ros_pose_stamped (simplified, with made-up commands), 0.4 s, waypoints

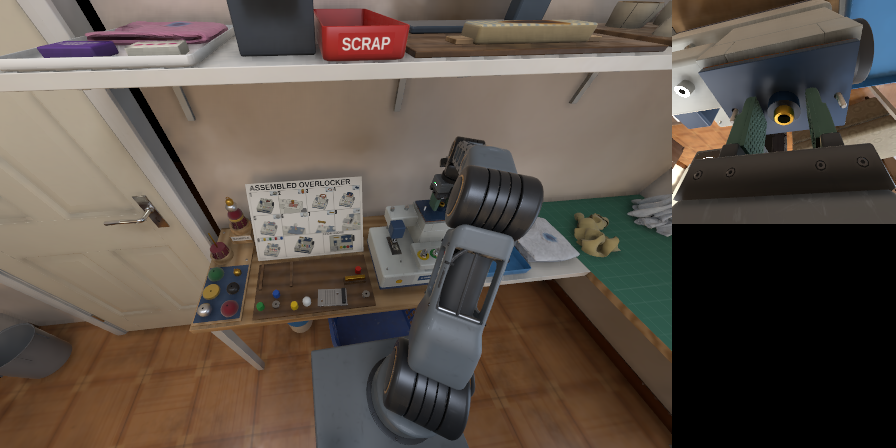R 517 -268 254, 1 0 -100, -4 -100 0, 43. Base. Camera 19 155 749, 68 -10 -73, -14 -99 0
pose: {position: {x: 0.5171, y: -0.2676, z: 0.2542}, orientation: {x: 1.000, y: -0.018, z: 0.003, w: 0.002}}
gripper: {position: 0.0434}
base: {forward: 0.0000, left: 0.0000, turn_left: 0.000}

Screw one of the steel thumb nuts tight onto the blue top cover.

pose: {position: {x: 0.4961, y: -0.2308, z: 0.2965}, orientation: {x: 1.000, y: -0.014, z: 0.004, w: 0.002}}
gripper: {position: 0.0404}
